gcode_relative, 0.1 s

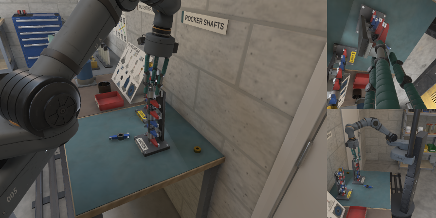R 372 454 272, -15 -5 -99, 5 -100 5, 34. Base. Camera 428 -250 608, -1 86 -51, 100 3 3

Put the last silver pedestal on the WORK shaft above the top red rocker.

G91 G1 X-0.1 Y0.0 Z-1.7 A0.0 B0.0 C0.0 S28.1
